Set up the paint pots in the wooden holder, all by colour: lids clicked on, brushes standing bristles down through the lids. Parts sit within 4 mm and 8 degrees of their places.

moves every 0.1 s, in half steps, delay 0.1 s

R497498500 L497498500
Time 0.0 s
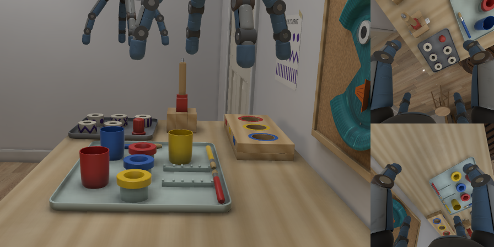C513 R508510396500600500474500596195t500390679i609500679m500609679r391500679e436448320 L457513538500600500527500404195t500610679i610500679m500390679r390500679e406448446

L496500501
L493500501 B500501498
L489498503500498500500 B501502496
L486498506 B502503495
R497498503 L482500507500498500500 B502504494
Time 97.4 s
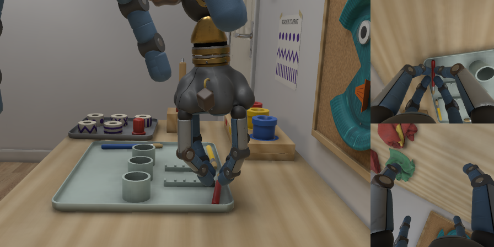C513 R479509324528593476542511590195t500390679i609500679m500609679r391500679e361462313 L512562409509600499420506441016t500519678i517500677m500483677r482500677e409455428

Lt500497499i495500498m500505498r505500498
L500512503500500506500t500497498i494500497
L501528501502498513500t500502501i503500502m500497502r497500502
L504526501500498511500t500500501i500500501m500499500r499500500
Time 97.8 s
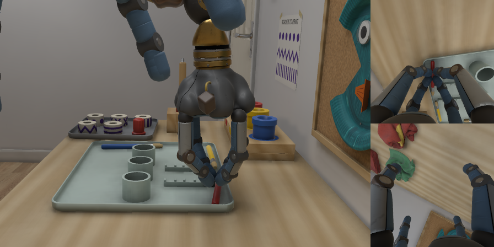C513 R479509324528593476542511590195t500390679i609500679m500609679r391500679e361462313 L512564409506600499420504441010t500516677i512500676m500486676r486500676e411455428

L501510501t500498500i497500499m500502499r502500499
Lt500501501i504500502m500497502r498500502
Li505500502
L496498501500500500500t500500501i503500502m500499502r499500502
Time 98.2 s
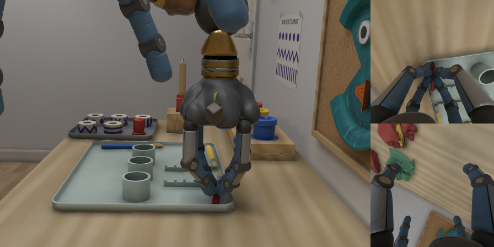C513 R479509324528593476542511590195t500390679i609500679m500609679r391500679e361462313 L512567409502600499420501440013t500517678i515500678m500484678r484500678e417453430

L497506503501500501500t500498499i497500499m500503499r502500499
L500512503500500503500t500495497i492500496m500507496r507500496
L500510503500500503500t500499500i499500499m500502499r502500499
L499506501t500498499i497500498m500504498r504500498
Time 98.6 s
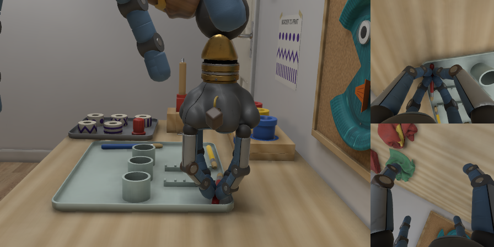C513 R479509324528593476542511590195t500390679i609500679m500609679r391500679e361462313 L512569409500600500420500440008t500514677i512500677m500487677r487500677e419453432

L494504500500502500500t500498499i497500498m500504498r504500498
L491504497500504500500
L490504496500508500500i497500499
L489504497500508500500t500501501i500500501m500500501r500500501
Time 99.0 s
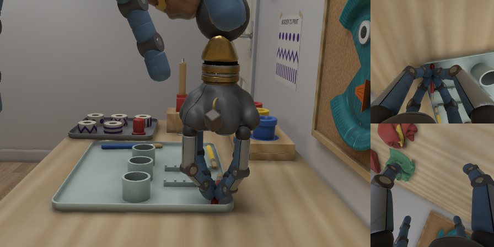C513 R479509324528593476542511590195t500390679i609500679m500609679r391500679e361462313 L512569408500600501419501442006t500513677i512500676m500488676r488500676e420453432

L487504499499506501500
L489504500499506501500i501501501
Lt500502500i504501501m500498500r497500500
Lt500506501i508501502m500493501r493500501
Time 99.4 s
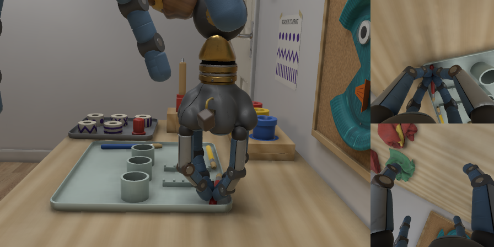C513 R479509324528593476542511590195t500390679i609500679m500609679r391500679e361462313 L511569408501600500416501446008t500515678i512499676m500487677r487500677e419453431

L493504501t500508502i511501503m500491502r490500502
Lt500506501i511501503m500491502
Li510502503
hold
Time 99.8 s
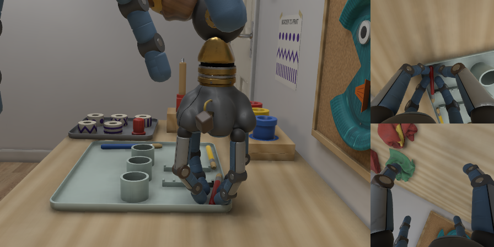C513 R479509324528593476542511590195t500390679i609500679m500609679r391500679e361462313 L510570407500600500416500446025t500523679i522499678m500478679r478500679e419454432

Li503501501
hold
L500500503
L500502506500498500500
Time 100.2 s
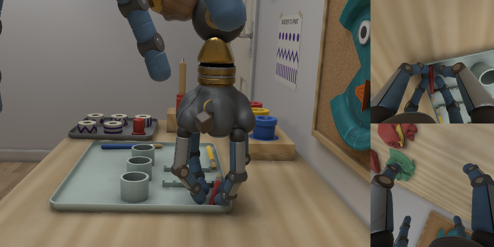C513 R479509324528593476542511590195t500390679i609500679m500609679r391500679e361462313 L510570408500600500416500446027t500523679i524500679m500476679r477500679e419454432

hold
Li501500501
hold
hold
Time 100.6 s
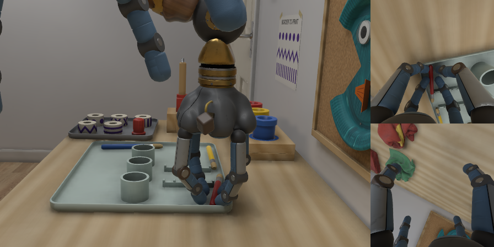C513 R479509324528593476542511590195t500390679i609500679m500609679r391500679e361462313 L510570408500600500416500445027t500523679i524500679m500477678r477500679e419454432

L501498501499494499500
L503498500499490499500
L501502501500494500500i500500501
L500504503i500501500
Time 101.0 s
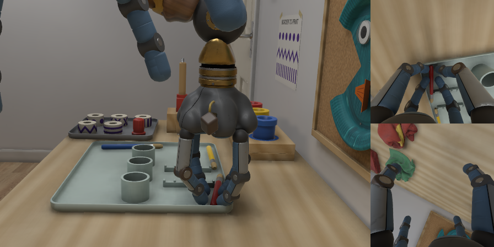C513 R479509324528593476542511590195t500390679i609500679m500609679r391500679e361462313 L511570408500600500419500442026t500523679i524500679m500477678r477500679e419453432

L500504503i500501500m500499501
L499504501i501500500
Lm501497502
L497502503m501496503
Lt500497500i498500501m501496502r503500500
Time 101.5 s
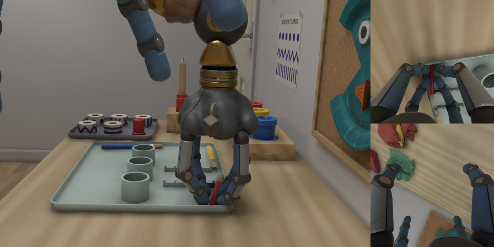C513 R479509324528593476542511590195t500390679i609500679m500609679r391500679e361462313 L511571408501600500419501441024t500523679i522500679m499480678r477500679e420453433

Lt500499499i498500499m501499500r503500499
Lt500496498i494500497m501504498r507500497
Li494500496m501505498r506500496
Lt500497498i495500497r505500497
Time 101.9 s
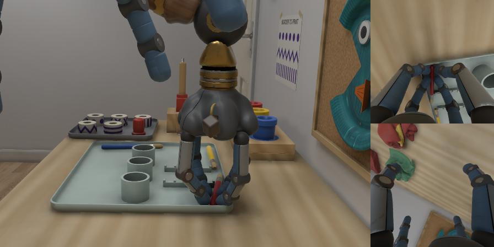C513 R479509324528593476542511590195t500390679i609500679m500609679r391500679e361462313 L511571408501600500419501441019t500520677i519500677m499481677r482500677e420453433

Lt500498499
Lm500503499
hold
Li498501500r501499500
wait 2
L497498503r502499499
L497496503
L499496501500498500500
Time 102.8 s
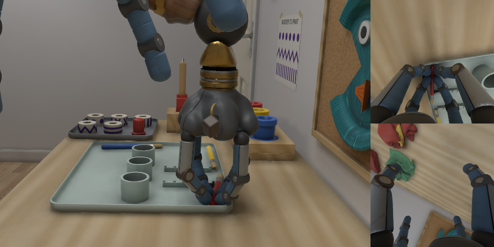C513 R479509324528593476542511590195t500390679i609500679m500609679r391500679e361462313 L511571408500600500419500442016t500518677i516499676m500483677r484501676e420453433

Li498501499m499503499
L500496503500498500500i499500499m499502499
L500494503t500501501i500501500m499500500r500499500
L500492503
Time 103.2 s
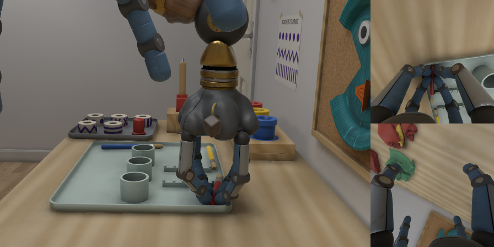C513 R479509324528593476542511590195t500390679i609500679m500609679r391500679e361462313 L511571408500600500420500440015t500518677i516500676m500483677r484501676e421453432

L499490501
L497488503r500499500
L497484503
L497482503
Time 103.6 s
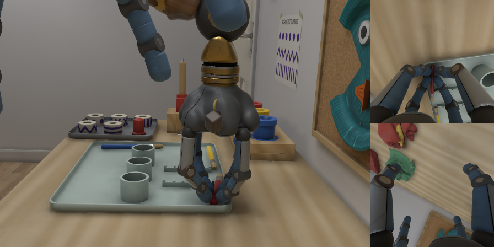C513 R479509324528593476542511590195t500390679i609500679m500609679r391500679e361462313 L511569408500600500420500440016t500519678i517500677m500483677r483501676e420453432

L499482501
L499484501
L497486503
L497492503t500499500
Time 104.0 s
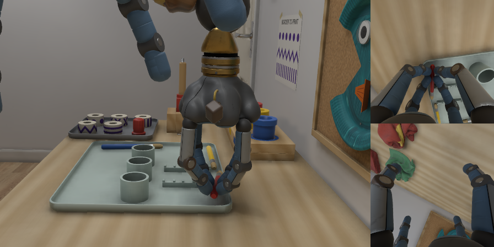C513 R479509324528593476542511590195t500390679i609500679m500609679r391500679e361462313 L511566408500600500420500440016t500519678i517500677m500483677r483500676e418453430

Li500499500m501500500
Lt500502501i504499502m501497502r496500502
Lt500499500i499500500m500501500r501500500
Lt500497498i496500498m500504498r504500498
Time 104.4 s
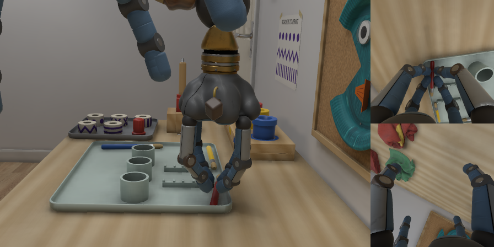C513 R479509324528593476542511590195t500390679i609500679m500609679r391500679e361462313 L511565408500600500420500440018t500519678i518500677m500482678r482500677e418453430

Lr505500498
Lt500506501i507500502m500493502r493500502
Lt500507503
L497500503
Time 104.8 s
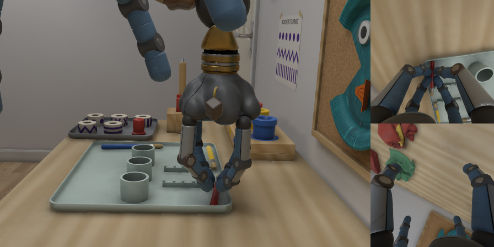C513 R479509324528593476542511590195t500390679i609500679m500609679r391500679e361462313 L511565408500600500420500440019t500520677i518500677m500482677r482500677e418453430

L497508503r497500501
L497518500500504500500
L497520500
L497518503
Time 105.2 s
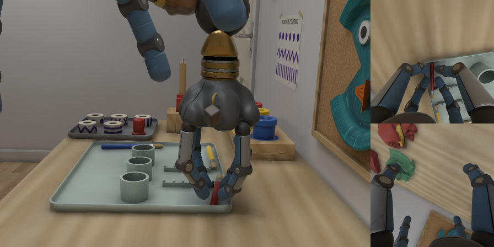C513 R479509324528593476542511590195t500390679i609500679m500609679r391500679e361462313 L511568407500600501419500442027t500523679i523500678m500477679r477500679e419453431

L497514503
L497510503
hold
L500504503m501496502
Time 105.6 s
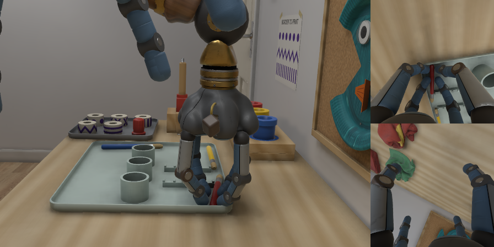C513 R479509324528593476542511590195t500390679i609500679m500609679r391500679e361462313 L511571407500600501419501442024t500523679i522500678m499480677r477500679e421453433

Li501500501
Lm502494503
Li502500501
Lm503492504
Lt500501499i504500501m503490504r498500500
L497498503i505501501m503489504
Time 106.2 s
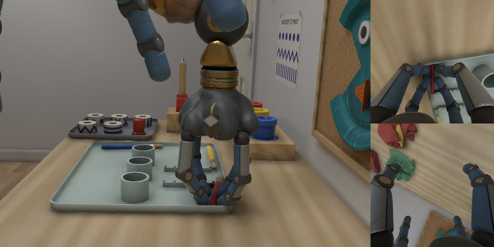C513 R479509324528593476542511590195t500390679i609500679m500609679r391500679e361462313 L511571408500600501419501442023t500523679i522499678m499480677r477500679e421453433

L497494503499502501500t500501500m503488505
L499496504m502489504
Li503502501
L499502504
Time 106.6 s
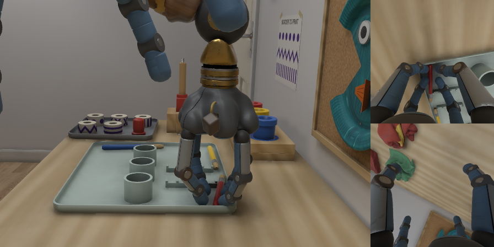C513 R479509324528593476542511590195t500390679i609500679m500609679r391500679e361462313 L511570408500600500418500442031t500525679i525499679m501474679r475500679e420453433

L497504503m500493502
L497504503m500494502
L497506503
Lm500494503
Lm500494503
Li503503502
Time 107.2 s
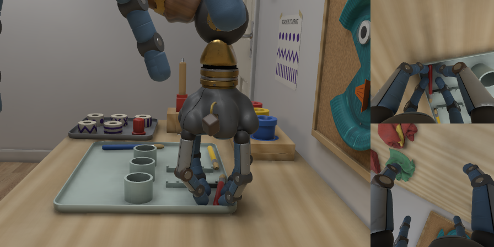C513 R479509324528593476542511590195t500390679i609500679m500609679r391500679e361462313 L511571408500600500418500442031t500525679i525499678m500474679r475500679e421453433

hold
Lm500494502
L496496504m500495502
L496490504501500499500t500499500i502502501m500498501r502500500e500494492
L499488504511500494500t500497499i496500498m500506498r504500499
L503486503524500490500t500496498i492499497m500509496r505500498
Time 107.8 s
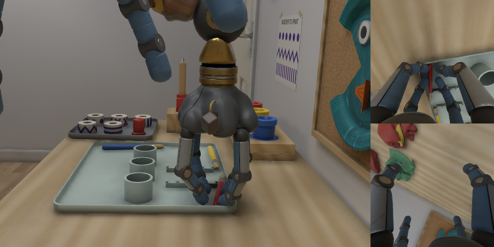C513 R479509324528593476542511590195t500390679i609500679m500609679r391500679e361462313 L511570408502600502419502442032t500524679i526501680m500473680r476500679e419453432

L503486503530502487500t500500501i498499500m500503499r500500501
L501490504528502486500t500501501
L499500504517500491500r498500501
L499508504
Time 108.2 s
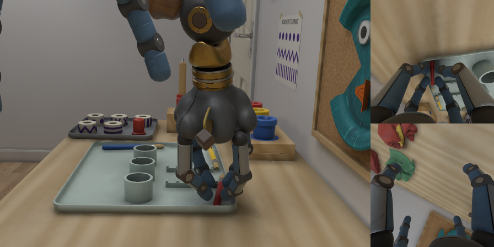C513 R479509324528593476542511590195t500390679i609500679m500609679r391500679e361462313 L512568409511597522419521445026t500523679i522500679m500478678r477500679e418453431

L499510504
L497506503
L497502503
hold
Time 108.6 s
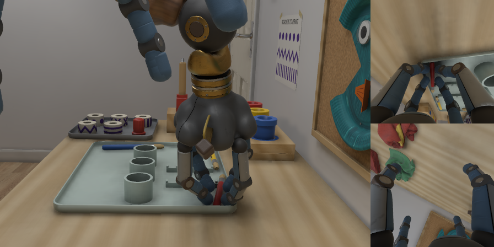C513 R479509324528593476542511590195t500390679i609500679m500609679r391500679e361462313 L513570409511597522419522445026t500523679i523500679m500477679r477500679e420453432

Lt500501500
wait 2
L497500503
L499500501501502501500t500498500i497500500m500502500r503500500
Lt500499500i497500499m500503499r503500499
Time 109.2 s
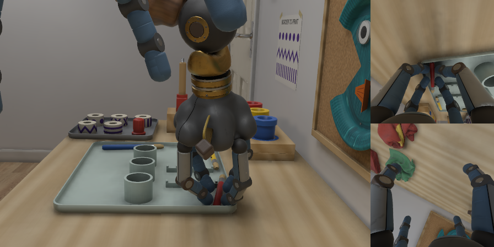C513 R479509324528593476542511590195t500390679i609500679m500609679r391500679e361462313 L513570409511597522419521445026t500522678i523500679m500477679r477500679e421453432

L499500504t500497499i494500497m500506497r506500497
Lt500497499i494500497m500506497r505500497
hold
Lm500502500
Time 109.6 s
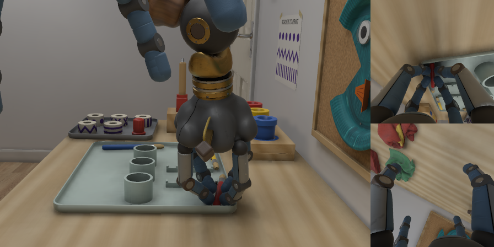C513 R479509324528593476542511590195t500390679i609500679m500609679r391500679e361462313 L513570409510597523419521446017t500519677i518500677m500482676r482500676e422452433

Lr501500500
hold
Lr501500500
Lt500499499
hold
Li498501500
L497496503t500499500
hold
L497494503i499501499
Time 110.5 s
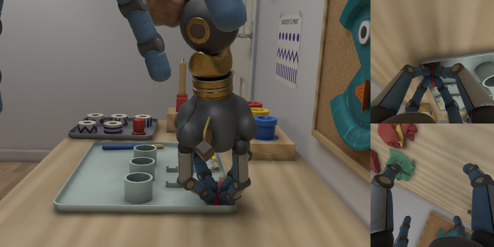C513 R479509324528593476542511590195t500390679i609500679m500609679r391500679e361462313 L513570409510597523419521446014t500518677i516500677m500484676r484500676e422452433

Lt500500501r499500501
L497492506
L497488506m500499500
L497484503i499500500
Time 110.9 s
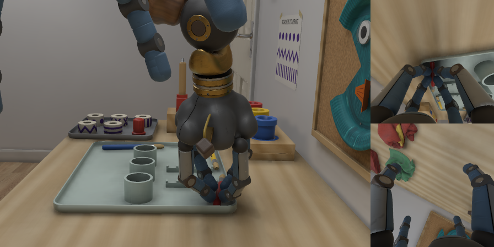C513 R479509324528593476542511590195t500390679i609500679m500609679r391500679e361462313 L513569409510597523419521446014t500518678i516500677m500484676r483500677e421453432

L497482503t500502501i504500502m500496502r497500502
L499482504
L497482503i503500502
L497484503m500499501
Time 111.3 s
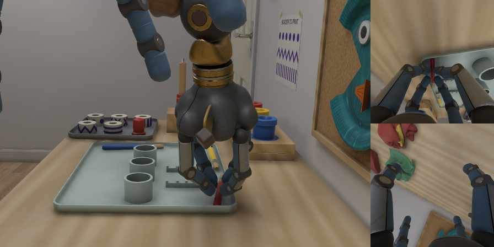C513 R479509324528593476542511590195t500390679i609500679m500609679r391500679e361462313 L513566409510597523419521446019t500519679i519500678m500481678r481500678e418453431

L497488503
hold
hold
hold
L499488504500516506500t500506500i506500500m500495500r494500500
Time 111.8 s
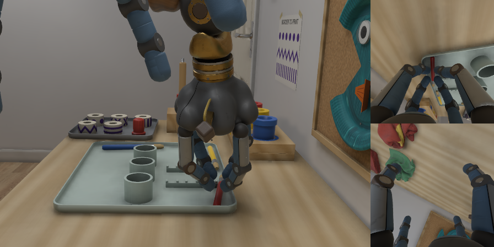C513 R479509324528593476542511590195t500390679i609500679m500609679r391500679e361462313 L513564409510597523419521446020t500520679i520500679m500480679r481500679e417453430

L500476508500536511500t500508500i508500500m500492500r492500500
L499472518500552514500e491500494
L500472528500564514500
L505476541502568516500
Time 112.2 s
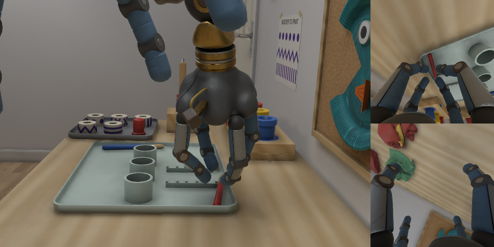C513 R479509324528593476542511590195t500390679i609500679m500609679r391500679e361462313 L513560411509597521407515468034t500527679i526500679m500474679r474500678e414453429

L507484555502568516500
L509490565499568516500
L509496571499568516500e504520527
L509498568500568514500e509518528
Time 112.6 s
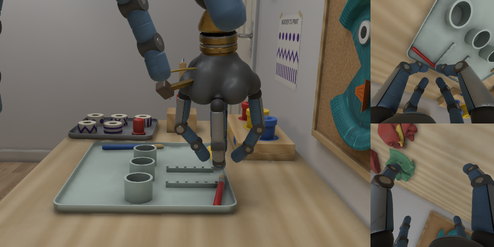C513 R479509324528593476542511590195t500390679i609500679m500609679r391500679e361462313 L514556422507598516402504520036t500528679i528500679m500472679r473500679e411459433

L508498564500568511500e510520532
L508498564499568510500e510520535
L508498564497568511500e512520537
L509498565499570510500e516520538
